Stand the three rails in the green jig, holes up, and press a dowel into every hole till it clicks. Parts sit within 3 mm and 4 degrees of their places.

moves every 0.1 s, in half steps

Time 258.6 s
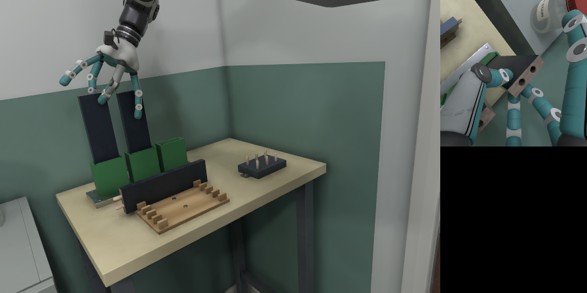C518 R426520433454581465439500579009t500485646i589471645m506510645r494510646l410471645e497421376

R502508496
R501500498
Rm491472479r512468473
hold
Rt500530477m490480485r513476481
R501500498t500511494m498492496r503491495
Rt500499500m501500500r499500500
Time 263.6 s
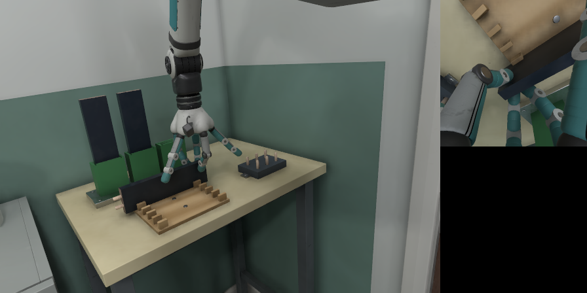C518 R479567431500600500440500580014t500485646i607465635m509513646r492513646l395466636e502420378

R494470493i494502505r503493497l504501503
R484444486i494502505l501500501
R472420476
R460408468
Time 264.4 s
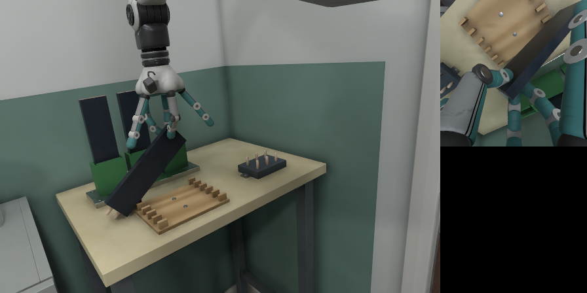C518 R463539419500600500440500580013t500485646i599468640m508513646r493512646l401468640e497397364

R443446456m499493497l503501502
R458462467l504501503
R477480483500500500500
R493492492m500493497r499493497l501500500
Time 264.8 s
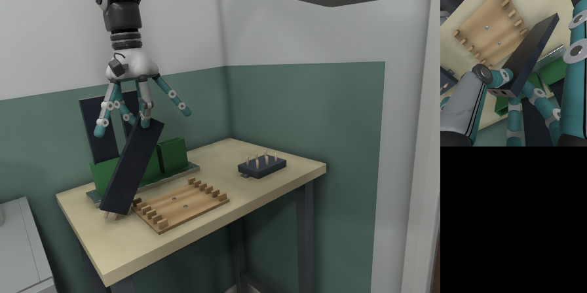C518 R454531412500600501440500580013t500485646i599468640m508513646r493512646l404469643e494392357

Rl497499498
hold
hold
hold
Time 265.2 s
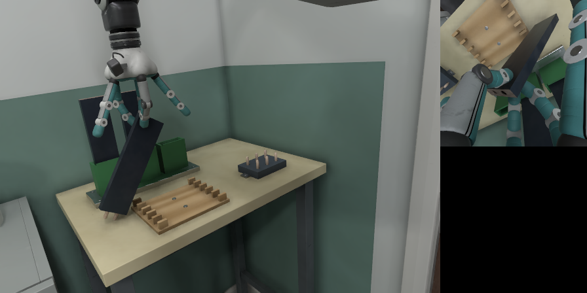C518 R454531412500600500440500580013t500485646i599468640m509512646r492512646l402468642e494392357

R503498499
Rt500510495m501492497r498493498
hold
R503498499
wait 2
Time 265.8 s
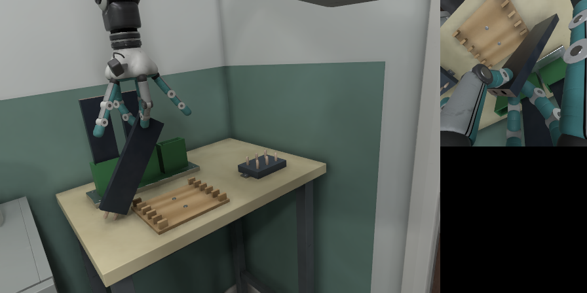C518 R454531412500600500440500580014t500485647i599468640m509512646r492512646l402468641e494392357

R505472503503500495500t500520488i502499498m495486492r503486493l496499497
R508442506507500490500t500532475i503499498m488477482r510476483
R511414510511500485500t500538465i501500499m484471474r515471475
R516402514514500480500i497501502l498499499
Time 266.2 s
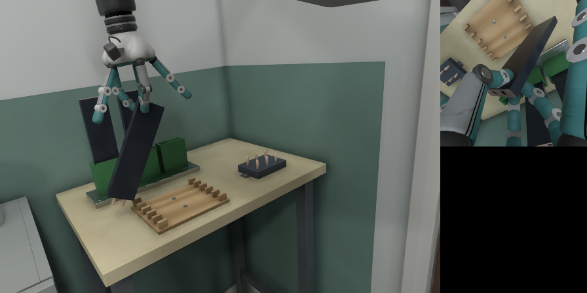C518 R455521413506600505440500580011t500486646i602467639m508511645r493511645l401468641e496386353

R515398529518500475500i497501502m486472476
R514406546520500472500t500537467i496501502r513471476l499500499
R514424564521500470500m486471475
R512444578522500468500i497501502r512471476l501501501
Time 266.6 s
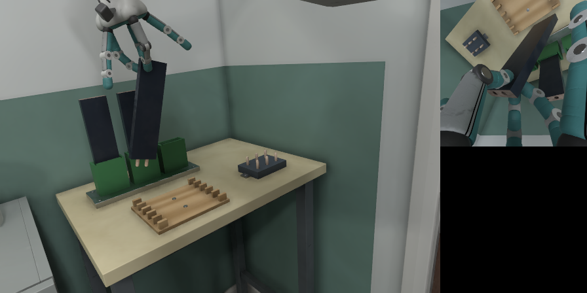C518 R459501423525595518440501580011t500486646i596469642m508511645r494511645l401468640e496382348

R510468593522500468500i496501502l504501502
R503484601521498470500
R490496601517498477500i498501501l501500501
R476504595513500486500i498501501m487471476l503501501
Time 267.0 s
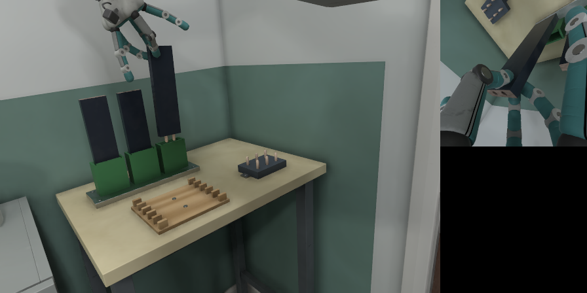C518 R459496444544584531439502580011t500486646i593470644m508511645r494511645l404469642e490395356

R472516569508500493500
R480524539i498501501r511470477l501500501
R489518515i498501501l503501501
hold
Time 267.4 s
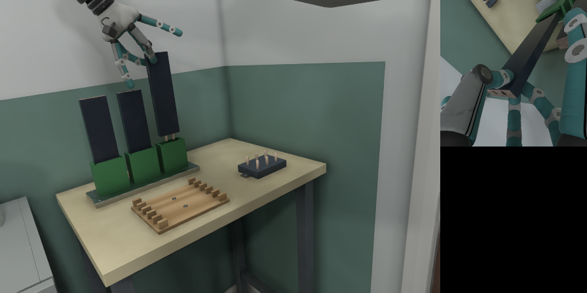C518 R454500454547582534440502580011t500486646i591471645m508511645r494511645l405469643e485407362

Ri498500501l500500499
Rl502501501
R501500498
R501508498
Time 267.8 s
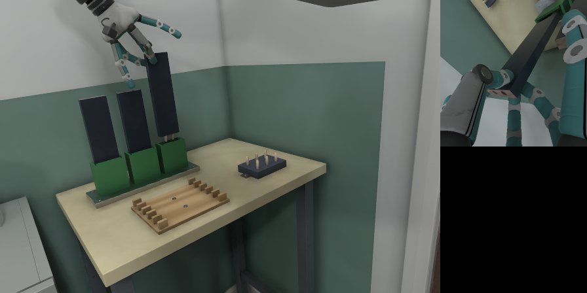C518 R454501454546582534439501580011t500486646i589471645m508511645r493511645l409471645e485407362

R501516498
R502518496m488471477r510470477
R502518496
R503520499
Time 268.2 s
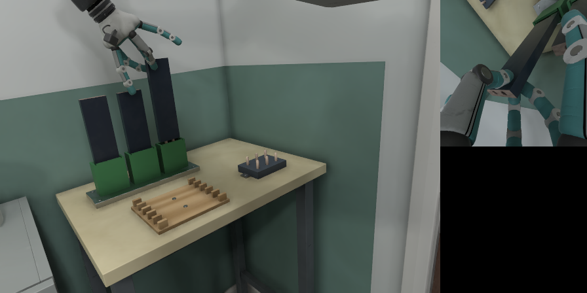C518 R454505454546582534439501580011t500486646i589471645m508511645r493511645l411471645e484409362

R503526499
R503538499
R501548498
R501550498m489471477r509470478
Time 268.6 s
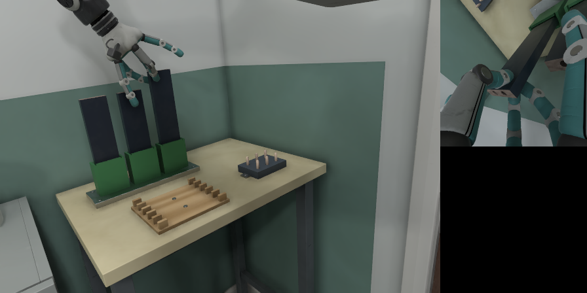C518 R454513454547582534440501580011t500486646i589471645m508511645r493511645l411471645e483414364

R501546498
R504536497
R504522497
R501510498
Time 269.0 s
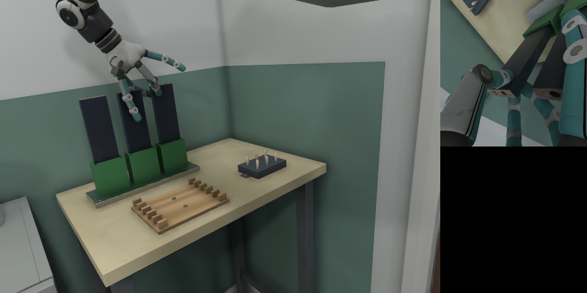C518 R454521454547582534440501580011t500486646i589471645m508511645r493511645l411471645e482419365

R501500498
hold
Rt501537466m490471477r508470478
Rt501533473m491476483r507473482
R501500498t501524483i499501500m495481488r501480489l501500500
Rt500496501i498501500m512510505r486508505l502500500
Rt500454508i497501501m534541508r466542508l503501501
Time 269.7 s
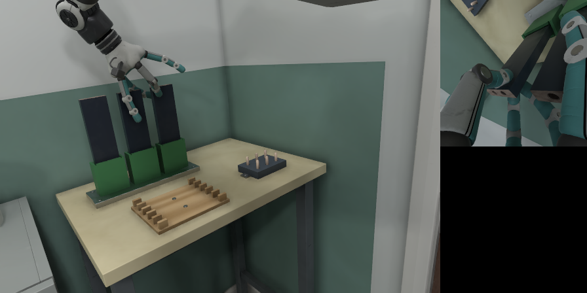C518 R454521454546582534439501580013t500485646i588471646m508512645r491512646l412471646e482419365

Rt500431503m542557503r461554503
R503498499t500437498m532549497r471546498l502501501
Rt500470495m518529493r483528494
Rt500487495r490515495
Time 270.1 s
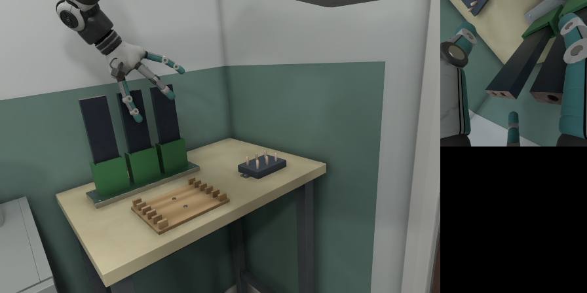C518 R454522454546582534439501580149t500416649i586472646m549568649r453565650l414472646e482419365

Rt500494497
Rt500495498r497504498
Rm501501499
hold
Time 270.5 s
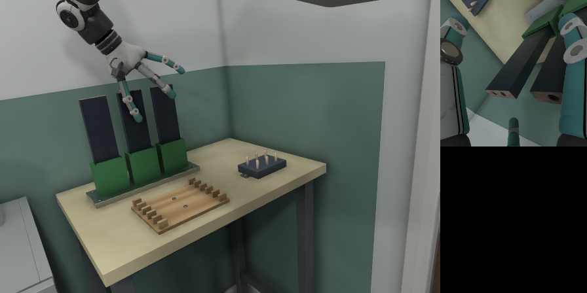C518 R454522454546582534439501580158t500410646i586472646m552572647r447572647l414472646e482419365

R501496498t500502500i499501500m500500499r500500499l501500500
R501476498t500506500i495502500m498497500r502497500l505501500
R503452499t500509500i492503500m496494500r504494500l508502500
R519432491499502502500t500510500i491503500m494492500r506492500l509503500
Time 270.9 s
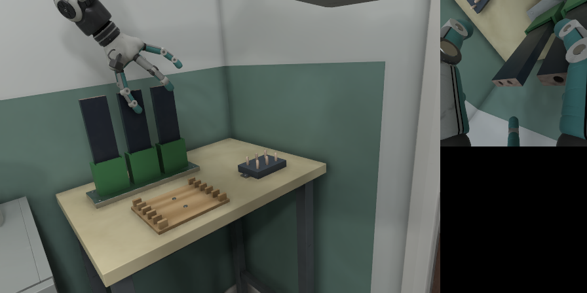C518 R454515454546582534439501579151t500417647i579474647m549568647r451568647l421474647e483416365

R542426480498504504500t500510500i491503500m494491500r506491500l509503500
R570440469497504507500t500507500i490503500m494491500r506491500l510503500
R589464460496504509500t500506500i490503500m494492500r506492500l510504500
R599484458493506510500t500505500i489503500m493491500r507491500l511504500
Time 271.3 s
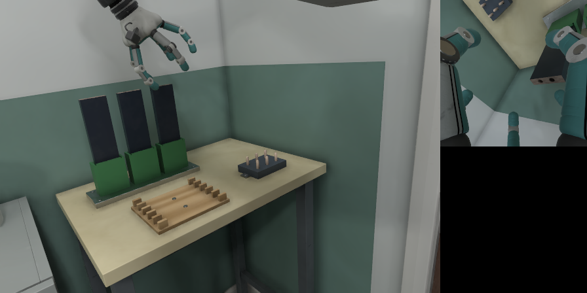C518 R470505447543585531442500581127t500427647i567478647m542557647r458557647l433478647e492397360

R598496460492508512500t500506500i489503500m493491500r507491500l511504500
R598512464491510515500t500506500i489504500m493491500r507491500l511503500
R599526467490510517500t500507500i489504500m494491500r506491500l511503500
R594544473489512519500t500508500i489504500m493491500r507491500l511503500
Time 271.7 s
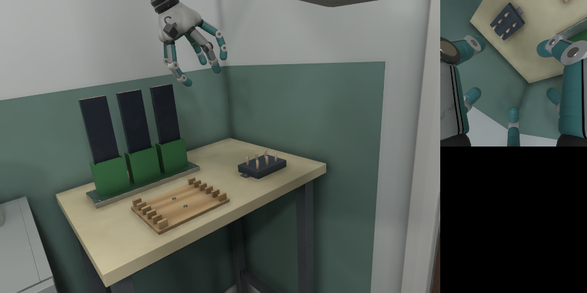C518 R490509440534591522447499585103t500435647i554483647m534546647r466546647l446482647e504386358

R586558481488512521500t500509500i489503500m493491500r507491500l511504500
R576572489490512522500t500509500i489503500m493490500r507491500l511504500
R565582493490512522500t500509500i489504500m493490500r507490500l511504500
R556590498489514524500t500509500i489504500m493490500r507490500l511504500
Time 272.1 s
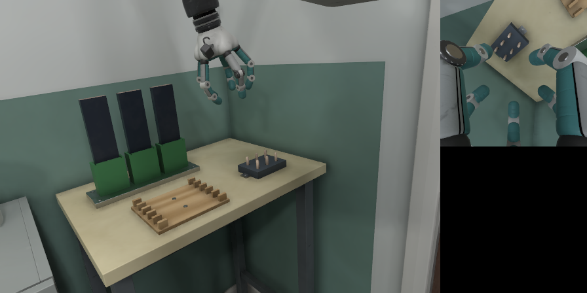C518 R505526438520597512456498590077t500447647i541487647m525535647r475535647l459487647e513388364

R552592502487514523500t500510500i489504500m493490500r507490500l511504500
R548594505490512522500t500511500i489504500m493491500r507491500l511504500
R546596502490512522500t500511500i489504500m493491500r507491500l512504500
R539596501492510518500t500511500i488504500m493490500r507490500l512504500
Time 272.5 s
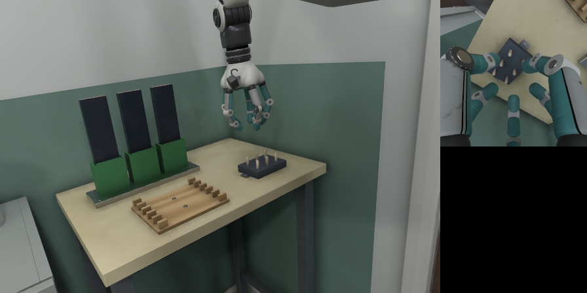C518 R515547439505600502465500594050t500460647i528491647m517524647r483524647l472491647e521401376

R530596501493508514500t500511499i494502499m496495499r504495499l506502499
R518584500498504510500t500511499i494502499m496495499r504495499l506502499
R508564497t500511500i496501500m498496500r503496500
R504534497t500508501i499500500m499499500r501498500l501500500
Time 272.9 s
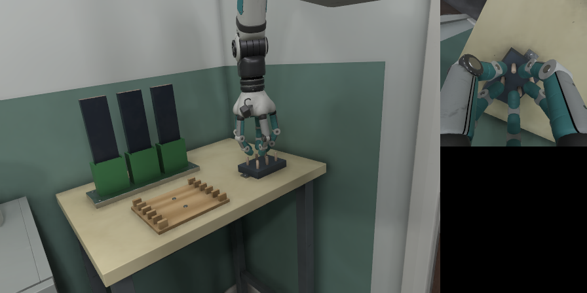C518 R518563439500600500467500594031t500474647i521493647m513518647r487518647l479493646e525415383

Rt500507497i487504494m492489494r508489494l513504494
Rt500501500i499500500m499499500r500499500l501500500
Rt500502500r499501501
Rt500510495i489503493m493490493r507490493l511503493
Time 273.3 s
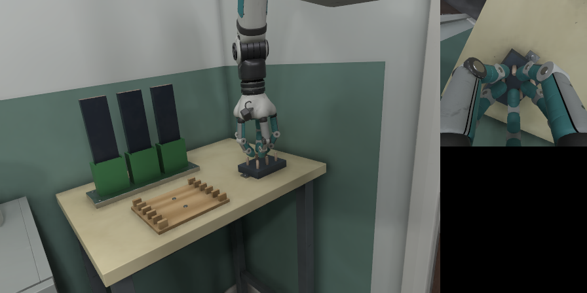C518 R518564439500600500467500594024t500478646i518494646m511515646r489515646l482494646e525416383

Rt500499500i502499501m502502501r499502501l498499501
R499498497t500498501i502499501m502502501r499502501l497499501
R499496497t500507498i491503495m494492495r506492495l509503496
R499496497t500520488i474509481m484478481r516478481l525509482
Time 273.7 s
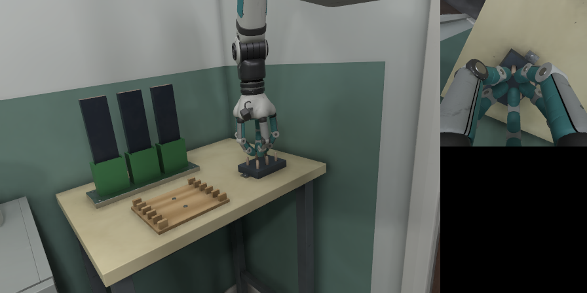C518 R518564439500600500467500594009t500485643i511496642m507509642r494509642l489496642e525416383

Rt500498502i505499503m503505503r496505503l495499503
hold
Ri512497506m506509505r493509505l488497505
R502504496t500499501i502500502m501500502r500501502l499500502
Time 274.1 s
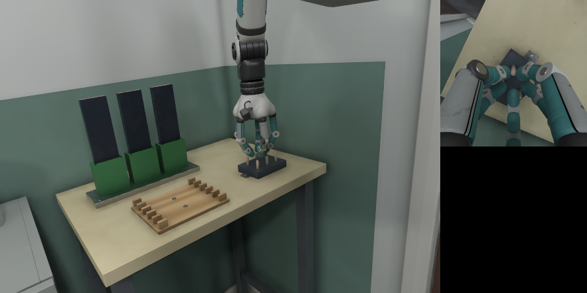C518 R518564439500600500467500594023t500480647i518494646m511516646r488516646l482494646e525416383

R502520496t500505500i496501500m498496500r502497500l503501500
R502530496m497496500r503496500l504501500
R502528496t500505500i495502500m496496500r503496500l505502500
R502518496t500505500i496502500m497496500r503496500
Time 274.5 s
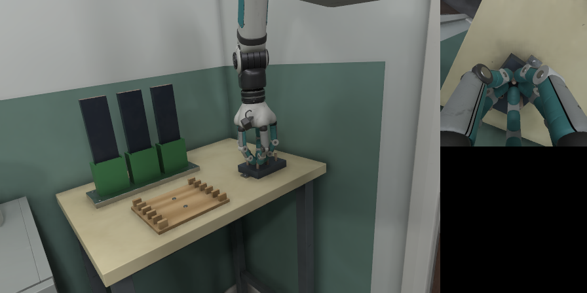C518 R518570439500600500467500594013t500486646i513496647m508511647r491512647l486496647e525420385

Rt500505500i495502500m497496500r503496500l505502500
Rt500505500i495502500m497495500r503495500l505502500
Rt500505500i494502500m496495500r504495500l505502500
Rt500506499i492502501m495493501r505494501l507502500
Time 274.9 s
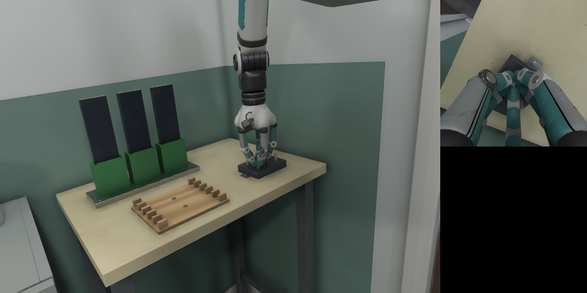C518 R518570439500600500467500594005t500490648i510497648m506508649r494509649l490497648e525421385

Rt500503498i492502499m496494497r504495497l505501497
R499500497498500499500t500508494i487504490m491487489r508488490l513504491
Rt500514490i479507481m486481480r513481482l520506484
Rt500517489i476508479m485479480r515480481l523508482
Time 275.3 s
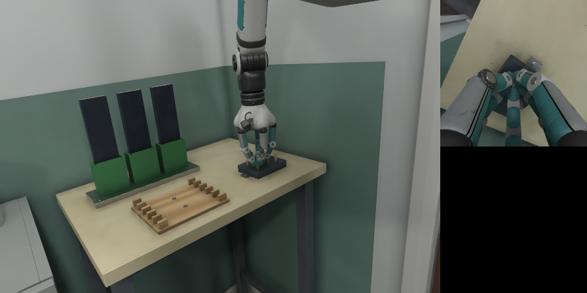C518 R518570439500600499467501594002t500491646i508497647m505507648r495507647l491497647e525422385

R502492496i477508482r514480483l522508484
R502482496t500515491
R501466498
R501442498
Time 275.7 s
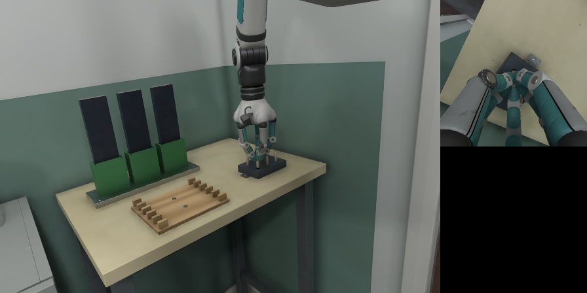C518 R518566439500600500467501594002t500491646i508497647m505507647r495507647l491497646e525419384

R493422501
R477408507
R456408513
R436414519
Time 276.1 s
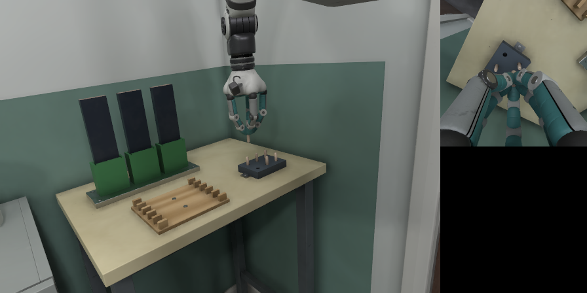C518 R511547441500600500467500594002t500491646i508497647m505507647r495507647l491497646e523406379

R426424521
R423428523
R422428525
R422428525
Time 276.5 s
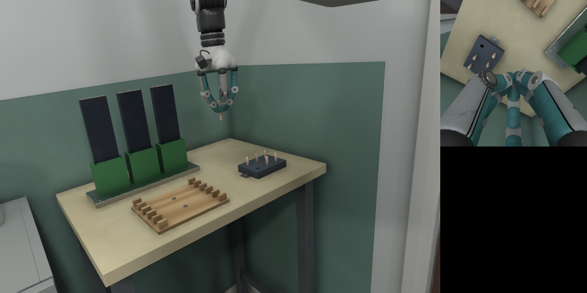C518 R495532446501600500467501594002t500491646i508497647m505507647r495507647l491497646e516401375

R423426523i478509483r513480483l521508485
R423426523
R423428523
R423430523
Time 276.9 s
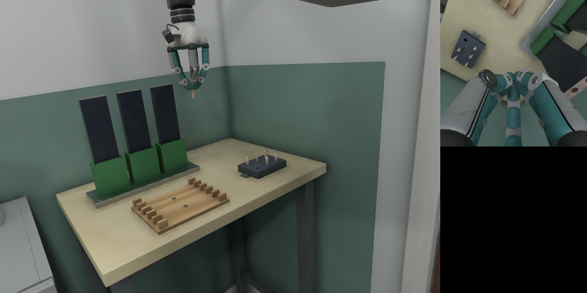C518 R478517452501600500467501594002t500491646i509498647m505507647r495507647l491497646e510400372

R423430523
R424430522
R433446520
R454482514
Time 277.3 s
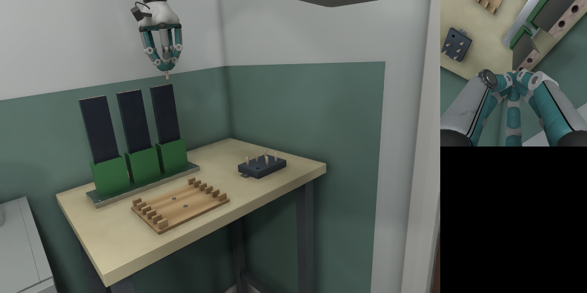C518 R463505457501600500467501594002t500491646i509498647m505507647r495507647l491497646e504403371

R475510506
R492512503i477508483l520509486
R500502500
hold
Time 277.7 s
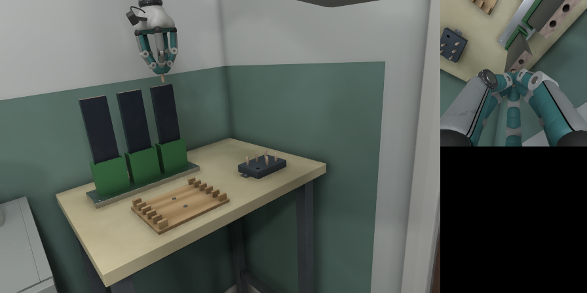C518 R460507458500600499467501594002t500491646i508497647m505507647r495507647l491498647e502407372

hold
hold
R502504501
R505510504
R505512504
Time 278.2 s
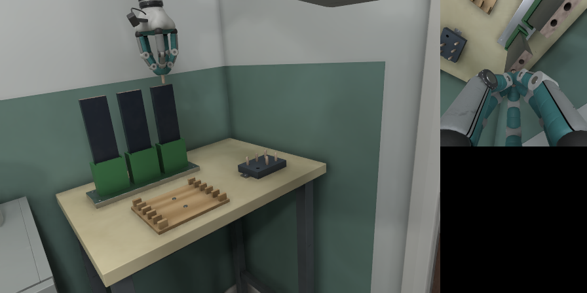C518 R461508458500600499467501594002t500491646i508497647m505507647r495507647l491498647e502408373

R502512501
R501512498
R502512496
hold
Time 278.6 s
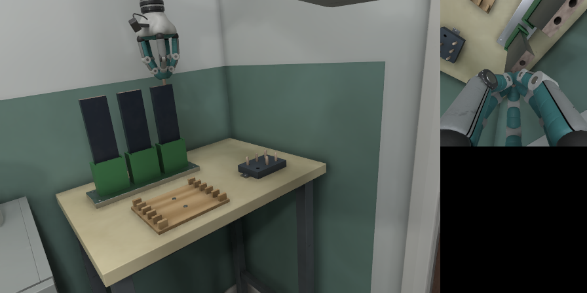C518 R461510459500600500467500594002t500491646i508497647m505507647r495507647l491498647e502410374

hold
R502504496
hold
hold
R502514496t500518488i472510477m483475476r516475477l526509480
